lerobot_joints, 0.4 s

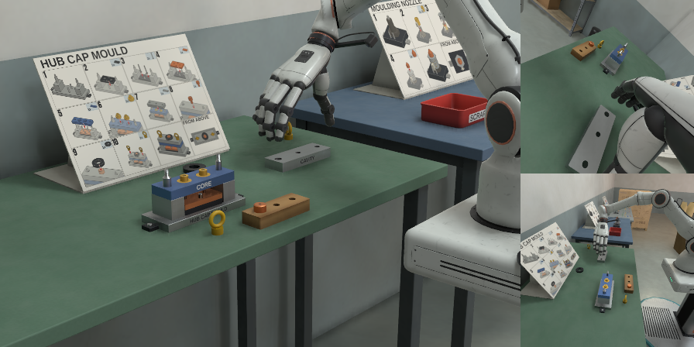R joints 24 44 69 3 104 -156, 649 -122 74, 0 4 -100, -2 100 4, 136, tips 21 -32 165, 30 165 167, 6 165 168, -18 166 162, -40 162 135. Torso joints 489. Base. Camera -550 1365 608, 63 -71 -32, -75 -67 -1
{"j1.pos": 23.6, "j2.pos": 44.0, "j3.pos": 69.4, "j4.pos": 2.8, "j5.pos": 104.2, "j6.pos": -156.0, "grip.pos": 100, "thumb_x.pos": 21.3, "thumb_y.pos": -31.7, "thumb_z.pos": 165.1, "index_x.pos": 29.9, "index_y.pos": 165.0, "index_z.pos": 166.7, "middle_x.pos": 5.7, "middle_y.pos": 165.4, "middle_z.pos": 167.9, "ring_x.pos": -17.6, "ring_y.pos": 165.6, "ring_z.pos": 162.3, "little_x.pos": -39.6, "little_y.pos": 162.1, "little_z.pos": 134.9, "t1.pos": 489.5, "forward.pos": 0.0, "left.pos": 0.0, "turn_left.pos": 0.0}

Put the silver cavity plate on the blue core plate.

{"j1.pos": 23.4, "j2.pos": 43.6, "j3.pos": 70.5, "j4.pos": 3.3, "j5.pos": 102.8, "j6.pos": -155.1, "grip.pos": 100, "thumb_x.pos": 21.3, "thumb_y.pos": -31.9, "thumb_z.pos": 165.0, "index_x.pos": 29.8, "index_y.pos": 165.2, "index_z.pos": 166.4, "middle_x.pos": 5.8, "middle_y.pos": 165.6, "middle_z.pos": 167.9, "ring_x.pos": -18.0, "ring_y.pos": 165.8, "ring_z.pos": 162.8, "little_x.pos": -39.5, "little_y.pos": 162.3, "little_z.pos": 134.8, "t1.pos": 489.5, "forward.pos": -0.1, "left.pos": 0.0, "turn_left.pos": 0.0}
